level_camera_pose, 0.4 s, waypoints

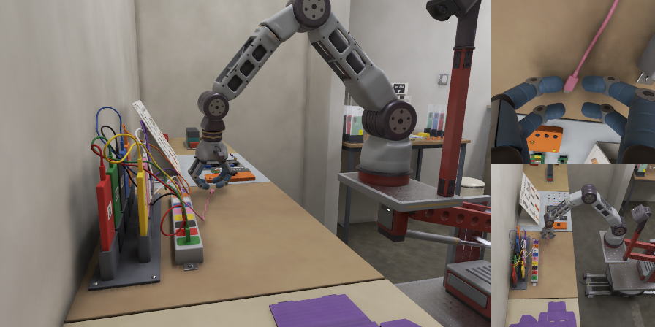R -107 292 1024, -6 99 12, -91 0 -42, 20, tips 19 -18 130, 18 18 130, -18 18 130, -18 -18 130. Base. Camera 310, 0 21 98, 100 0 0
R473573506494599512409500458020t500500500i500500500m500500500r500500500 B500500500

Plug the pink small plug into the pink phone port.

R474572496500600494401500489008t500503498i500495498m500495498r500506498
